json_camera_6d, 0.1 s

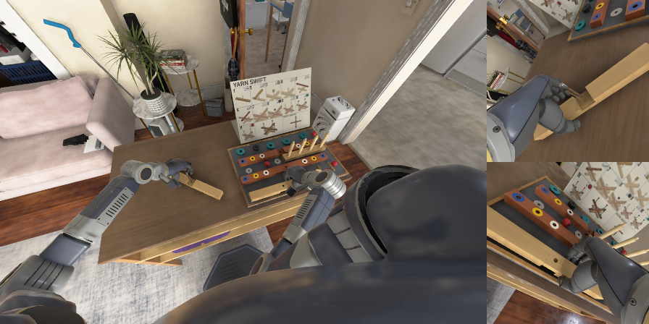R 201 97 706, 0 56 83, -32 -78 53, 33, tips 15 22 125, 21 69 125, 4 71 125, -13 68 122, -28 71 109. L -262 71 728, 0 56 83, -47 73 -50, 56, tips 15 -11 125, 21 -82 126, 4 -82 125, -13 -83 122, -27 -84 109. Base. Head -19 56. Camera 670, 0 -56 -83
{"right": {"position": [0.201, 0.097, 0.706], "rotation": [-0.948, 0.264, -0.180, -0.319, -0.785, 0.531], "gripper": 0.033, "thumb": [0.015, 0.022, 0.125], "index": [0.021, 0.069, 0.125], "middle": [0.004, 0.071, 0.125], "ring": [-0.013, 0.068, 0.122], "little": [-0.028, 0.071, 0.109]}, "left": {"position": [-0.262, 0.071, 0.728], "rotation": [0.881, 0.392, -0.265, -0.473, 0.727, -0.498], "gripper": 0.056, "thumb": [0.015, -0.011, 0.125], "index": [0.021, -0.082, 0.126], "middle": [0.004, -0.082, 0.125], "ring": [-0.013, -0.083, 0.122], "little": [-0.027, -0.084, 0.109]}, "base": [0.000, 0.000, 0.000], "head": [-0.329, 0.976]}

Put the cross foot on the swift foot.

{"right": {"position": [0.201, 0.097, 0.706], "rotation": [-0.948, 0.263, -0.180, -0.319, -0.784, 0.532], "gripper": 0.016, "thumb": [0.016, 0.034, 0.122], "index": [0.021, 0.065, 0.124], "middle": [0.004, 0.066, 0.124], "ring": [-0.013, 0.065, 0.121], "little": [-0.028, 0.066, 0.109]}, "left": {"position": [-0.263, 0.071, 0.728], "rotation": [0.881, 0.392, -0.265, -0.473, 0.727, -0.498], "gripper": 0.056, "thumb": [0.015, -0.011, 0.125], "index": [0.021, -0.083, 0.126], "middle": [0.004, -0.082, 0.125], "ring": [-0.013, -0.083, 0.122], "little": [-0.027, -0.084, 0.109]}, "base": [0.000, 0.000, 0.000], "head": [-0.327, 0.975]}
